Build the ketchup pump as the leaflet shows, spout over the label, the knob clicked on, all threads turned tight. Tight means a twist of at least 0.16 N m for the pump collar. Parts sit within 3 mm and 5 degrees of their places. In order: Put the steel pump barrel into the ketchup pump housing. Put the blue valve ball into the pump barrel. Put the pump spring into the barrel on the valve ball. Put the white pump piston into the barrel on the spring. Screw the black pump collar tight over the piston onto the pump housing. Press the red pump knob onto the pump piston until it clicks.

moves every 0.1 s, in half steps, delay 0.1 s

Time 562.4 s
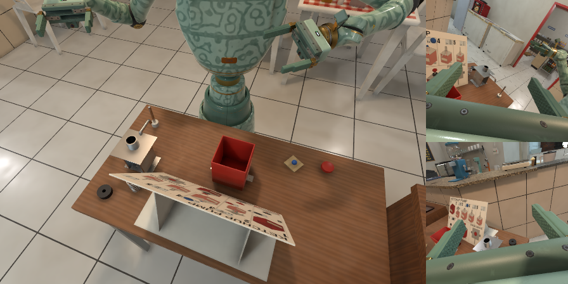C554 R397584402523507403403494476110e415623505 L537591385404507472471477593110e648590443

hold
R500498500
R506492496496498500500
R514482490491494501500e494500493
R523472485485488501500e488498491
R529462481478486500500e484498485
R534452479472484500500e483500478
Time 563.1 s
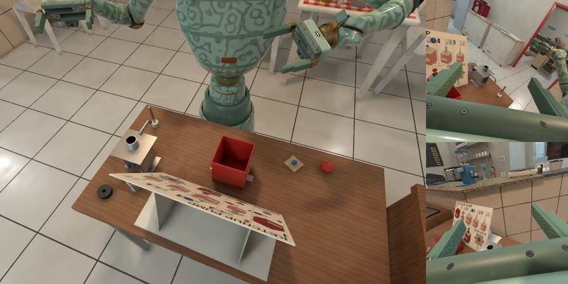C554 R400580400529499404405491471110e414623503 L537591385404507472471477593110e647590443

R539442476468482501500e478500472
R541434477465482497500e475498469
R540428479462482492500e472496466
R536424479462484488500e471494463
R528424477463488484500e471492459
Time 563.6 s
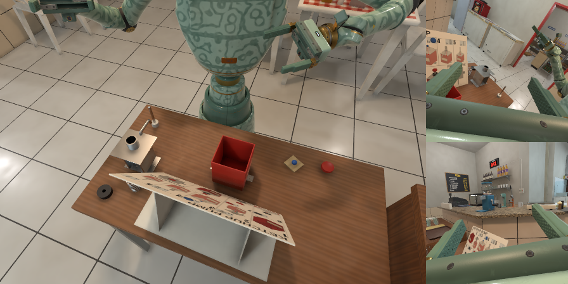C554 R410562393543468415410484461110e407623496 L537591385404507472471477593110e648590443

R519430473467492479500e469488458
R513438466473494475500e467486457
R506450457482500474500e468482456
R499466446493504474500e468480456
R497486435506506474500e468476456
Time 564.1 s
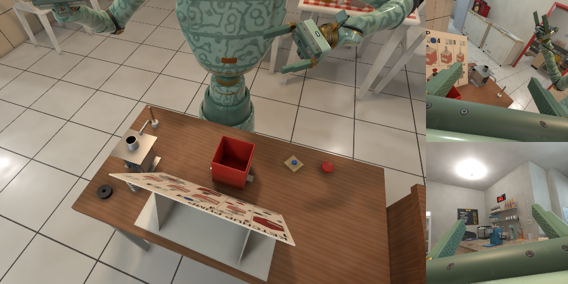C554 R414546383536442427408493460110e398619484 L537591384404507472471477593110e648590443

R499508423517510479500e469472458
R506530417530512484500
R513554415540510492500e470464465
R521574418548508499500e472462468
R526594426553506507500e475462471
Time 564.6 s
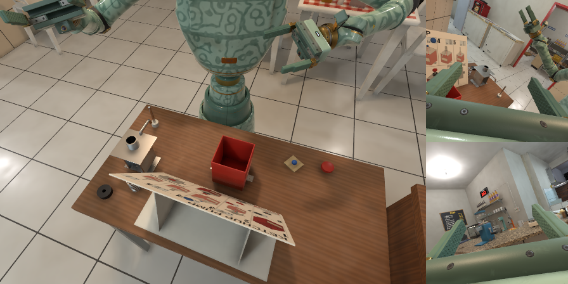C554 R416554361521458412406515470110e390611473 L537591385404507472471477593110e648590443

R533608442556502515500e475458476
R535618458559498520500e476456478
R535620477557496524500e477456481
R532620495556492528500e480458484
R528612511551488528500e483462487
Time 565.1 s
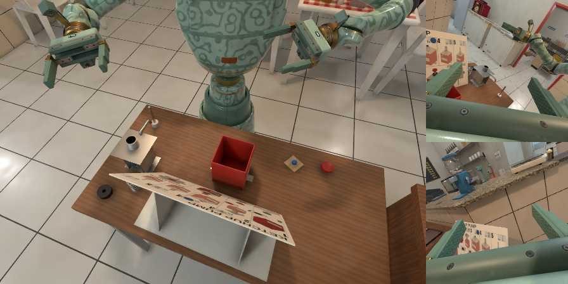C554 R425586349524511404403512477110e384601466 L537592384404507472471477593110e647590443

R522600521548486527500e485462488
R519590529545484523500e488466487
R513576533538484519500e490470492
R509560531530486516500e491474495
R508546531525488514500e493478495
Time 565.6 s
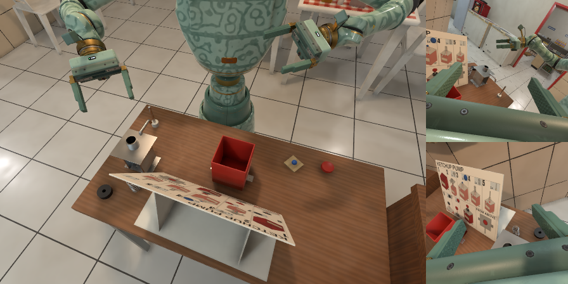C554 R430610356529553421406502466110e380593463 L537592384404507472471477593110e647590443

R504532523520490510500e496486494
R502520516512494507500
R502508507
hold
hold
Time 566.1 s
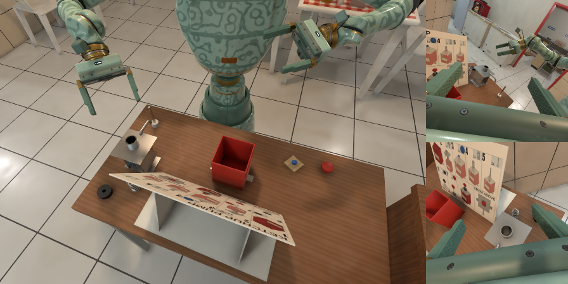C554 R431617361530564430408500461110e379589462 L537591384404507472471477593110e647590443

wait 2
R500500500
R500512500500498500500e491476496 L500510500e501508498
R502528501e485466494 L500528500e501522496
R502542501503500499500e486478492 L501542498e501536496
R503552499e491496490 L501550498e501544496
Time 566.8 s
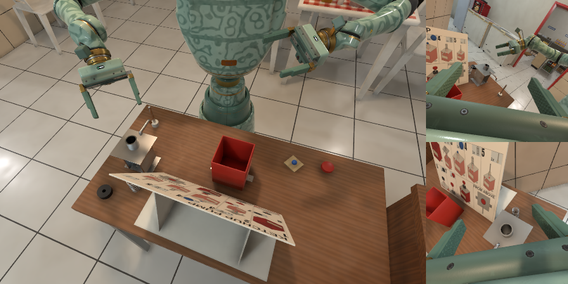C554 R431621361530564430408500460110e378586462 L537596384404507472471477593110e648592443

R502552501e493504491 L500550500e501542496
R500544500e494506493 L499544502e502538494
R500542500e497506492 L499542502e504536495
R501540503e497504492 L499540502e504536495
R501532503500498500500e498492493 L499534502e504530495
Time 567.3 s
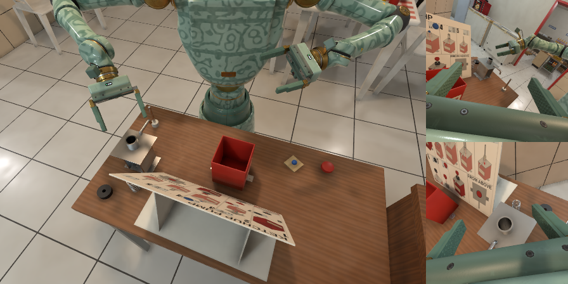C554 R431635360530565430408500461110e376587459 L537609384404507472471477593110e648603442

R501520503e499478491 L502520501e505522493
R501504503e500476494 Le503510497
hold
hold
hold
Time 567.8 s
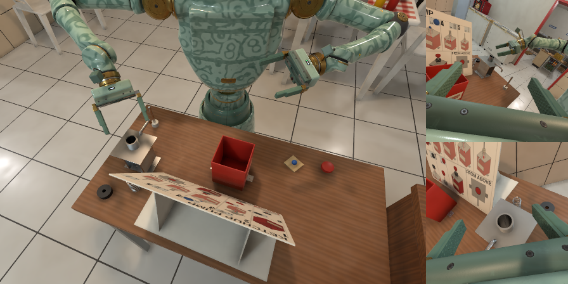C554 R431638361530565430408500460110e376583458 L537612384404507472471477593110e649608441

hold
R500512494498500499485
R498526489498502499460 L499500502
R494544481500502500473
R493556478500500500494
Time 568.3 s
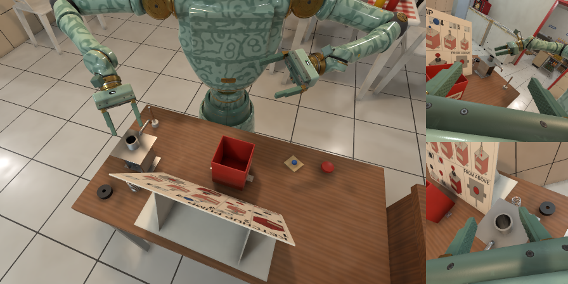C554 R431642359530564430408500461068e376589457 L537613384404507472471477593110e649608441

R498554482
R502544490
R500532496
R499520497500502500500
R500510500
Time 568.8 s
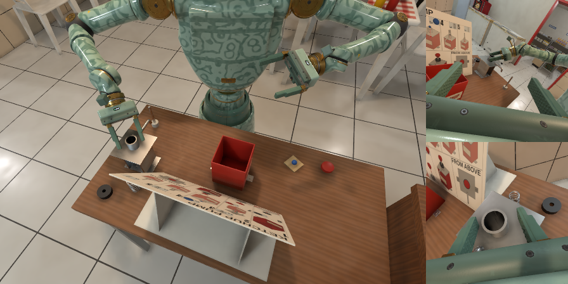C554 R430654356531564430408500460064e378609457 L537613384404507472471477593110e649608441

hold
hold
R499500502500500500460
R499500502500500500460
R500498500500500500460
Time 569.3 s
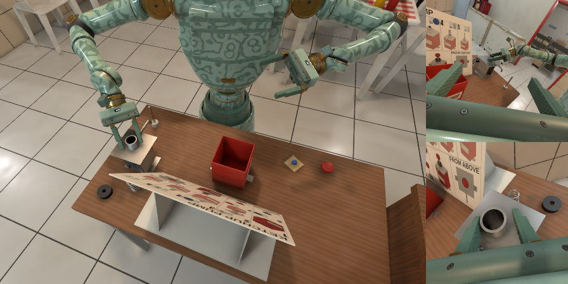C554 R431655356531564430408500460037e379610457 L537613384404507472471477593110e649608441

R500500500500500500490
R500498500498500499490
R500498500500500500490
hold
hold
hold
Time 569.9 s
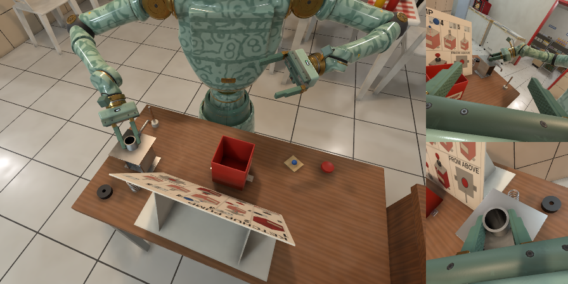C554 R430655356530565430408500460036e379610457 L537613384404507472471477593110e649608441

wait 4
R501496503
hold
hold
hold
R500484500
R501468503
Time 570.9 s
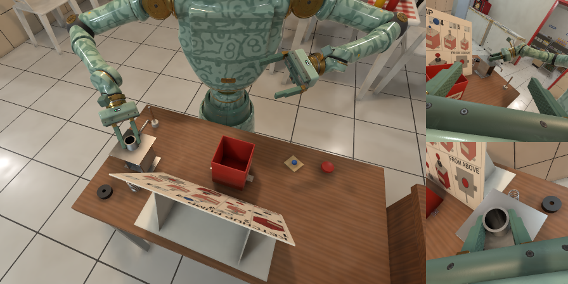C554 R431655356530565430408500460036e379610457 L537613384404507472471477593110e649608441

R501446503
R501424503
R501412503
R501408503
R504408501
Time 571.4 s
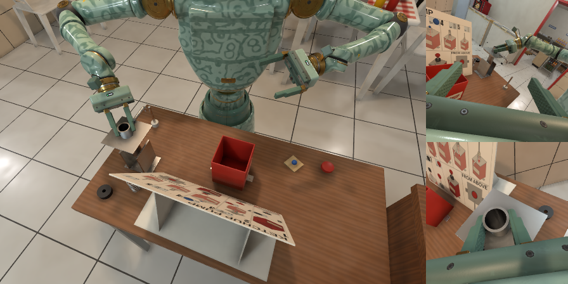C554 R431637356530565430408500461036e376598456 L537613384404507472471477593110e649608441

R513412499
R538426495
R568442490
R596458485496500499500
R606472485
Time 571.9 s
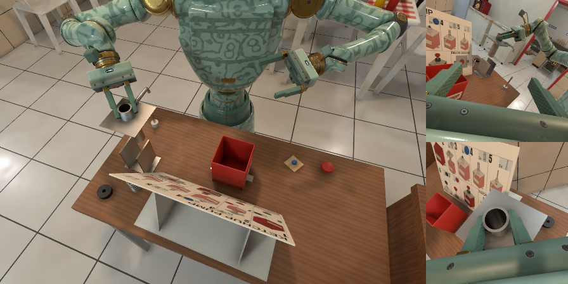C554 R441618354530565430408500461036e379605447 L537613384404507472471477593110e649608441

R612476487497500497500
R609476488e569528387
R609476488e578516391
R609478488e582502398
R607478489500500496500e584494410
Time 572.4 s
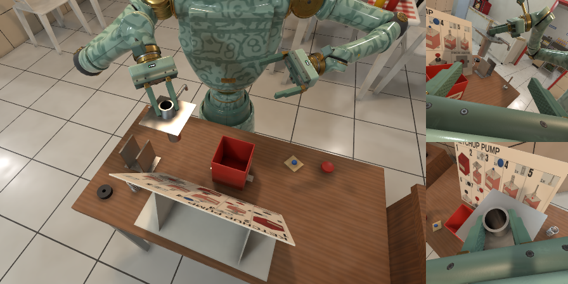C554 R472612350530564429408499461036e396615415 L537613384404507472471477593110e649608441

R605478489
R607482489
R607488489
R600510491499498497500e588508461
R582536493e573532483
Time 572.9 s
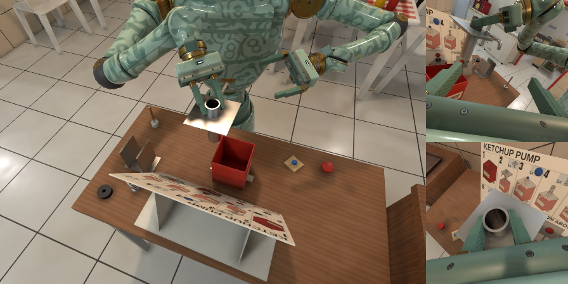C554 R501609346530563428408500461036e420612394 L537613384404507472471477593110e649608441

R545568500
R510588508
R491596514
R487592517
R491586518
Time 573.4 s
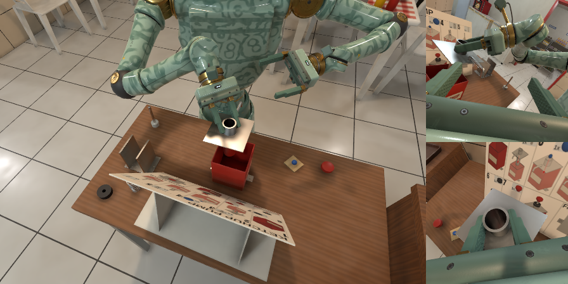C554 R509630347531562428408500460036e428624396 L537613384404507472471477593110e649608441

R492576516
R495556513
R496536509
R498516506
hold
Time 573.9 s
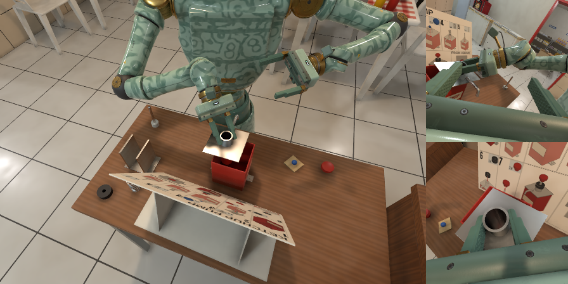C554 R507646350531562428408500460036e423634405 L537613384404507472471477593110e649608441

hold
R508498490504500501500
R517500477509498504500
R523500473511496504500
R520502476511496504500
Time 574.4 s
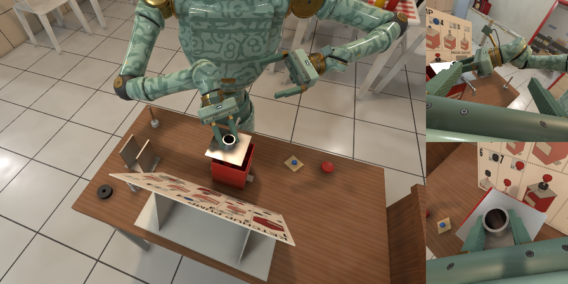C554 R510647347531566432409500459036e425632403 L537613384404507472471477593110e649608441

R513500482
R506500489
R501504496494500498500
R499506502489500496500
R496508505487502495500
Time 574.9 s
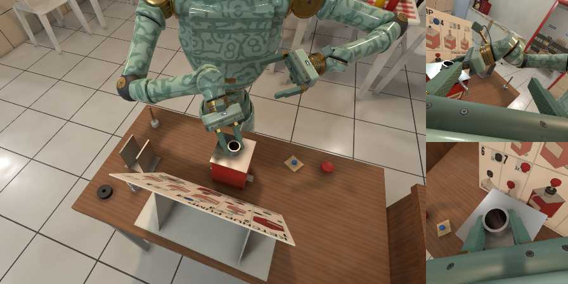C554 R513649343531568433409500458036e429631400 L537613384404507472471477593110e649608441

R496508505489500496500
R498504506
hold
R497504503501500498500
hold
hold
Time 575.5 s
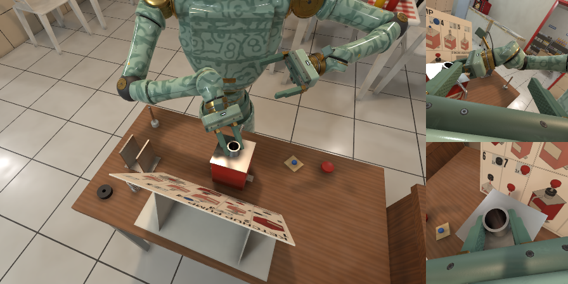C554 R513650343532562429409500458036e428634403 L537613384404507472471477593110e649608441

R497506503500500500523
hold
R497502503501500498500
hold
R501498503 L502500501498500499500
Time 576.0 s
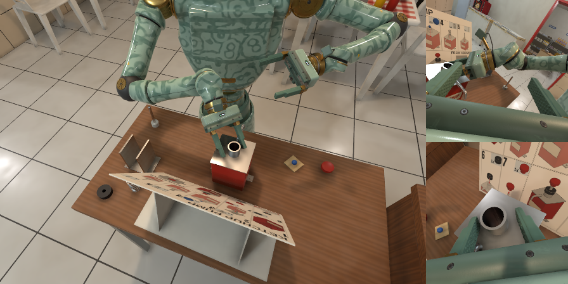C554 R512650344532562429409500459059e427634403 L537613384404507472471477593110e649608441

R498490506 L503504499488502493500
R495478513 L503510497473502486492
R488460521e494496498 L507518492450502474500
R476448525505506498500 L511524489431504463488
R445460515516522491500 L514528486422504457500
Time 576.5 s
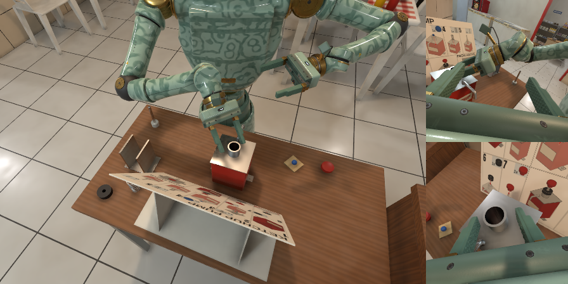C554 R511645346533562429409500458059e426633403 L538615383405512471471501596102e649608441

R413478499525538486496 L515530484416504455493
R395492488531546482500 L515532482415504455500
R391500484533550481496 L516532480415506453494
R389502483535552481500 L519532479413506452500
R391502484535552481500 L518530481416508451494
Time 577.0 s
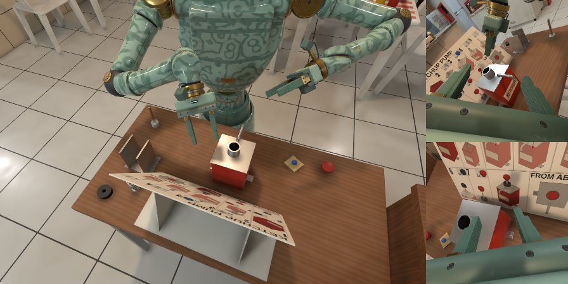C554 R488639346519574435402519493054e417629405 L542624378411524461493577564084e650605441

R391502484534552479500 L516528487420514446500
R392502485534552479495e458468514 L516530487424518441494
R394500485535552481500e463466512 L516530485429520439500
R396502486535552481500 L517530483430520437494
R399510485535554481500 L516530485430520437500
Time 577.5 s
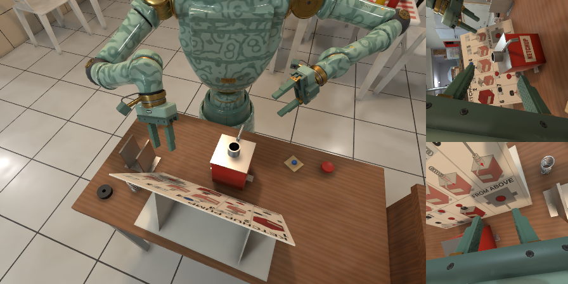C554 R459640342507590456418530548049e404620409 L546632374420534451543590492072e650606442

R402522482534560483497 L516530485430520437493
R411540475535566486500 L519530484428520436500
R425558472536568490500 L520528482430522437496
R446572473532566495500 L517530483438528433500
R467576475526556499500 L516530485446532428496
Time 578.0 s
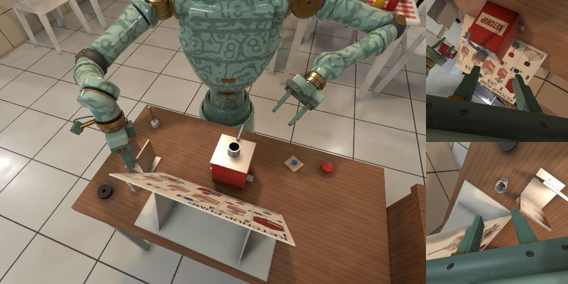C554 R433649336504599485465515593046e402613408 L551640369432541439573525436055e649610442

R484562481518540503500 L518530487447536424500
R494542487511526504500 L518530487447536424496
R500520494 L518528487449536425500
R501506498499502502500 L518528486449536425496
L519528484449534425500
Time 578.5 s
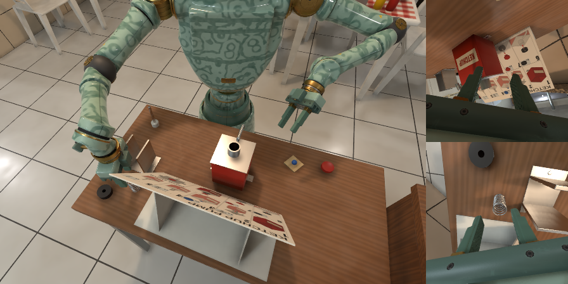C554 R428662332500600501498499600046e410615401 L555649365445552435537445425047e648610437

R499498502500500500500 L516528485447536424500
L516528487456540423500
L518530487466542421500
R502500501 L518530487471544418500
L518530487474546417500
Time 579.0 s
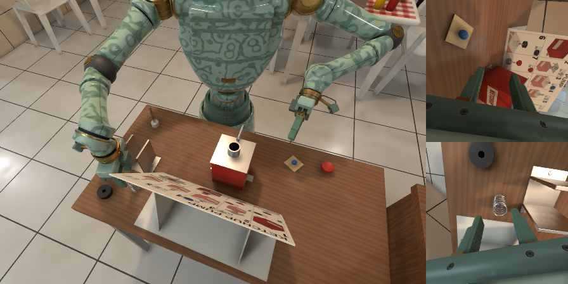C554 R428662332500600500499500600046e410615401 L560657361459557428460418458043e646613434

L518528486474546417500
L518526487473546419500
L518526487472544421500
L516524487476540429500
L512516490482530446500
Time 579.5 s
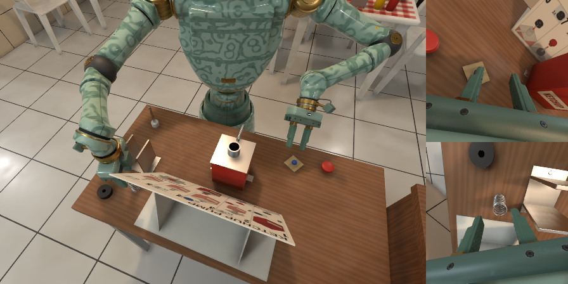C554 R428662332500600500498500600046e410615401 L565665357476563426405469505043e643616428

L508510495488520463500
L503504499494508483500
L502500501498502495500
hold
hold
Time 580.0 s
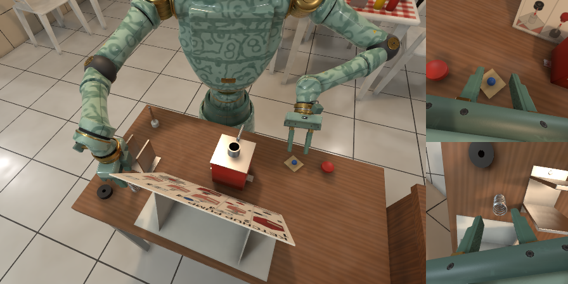C554 R428662332500600500498500600046e410615401 L567668355482561423403500522043e641617426

hold
hold
L500508496e498498493
L499520491
L501532485
L501542485
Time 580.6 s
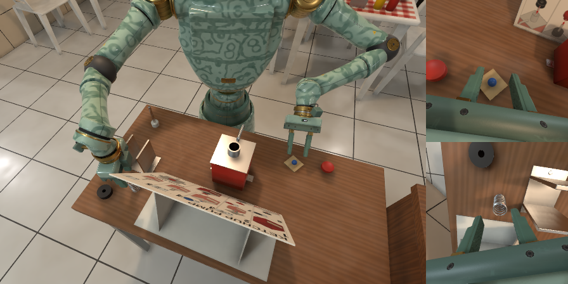C554 R428662332500600500498500600046e410615401 L567671354482561423403500522043e641618425

L500540489
L500534496
L499524497
L500514500
L500506500
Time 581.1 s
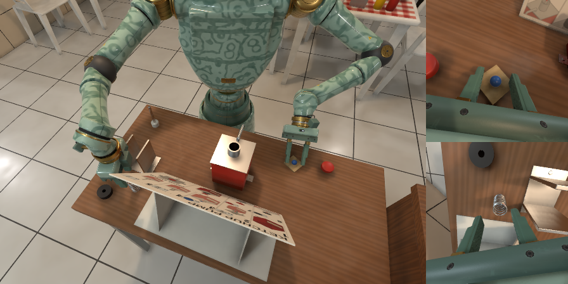C554 R428662332500600500498500600046e410615401 L567680351482561423403500522043e638622424

hold
hold
L500500500500500500460
L500500500500500500460
L499500502500500500475
hold
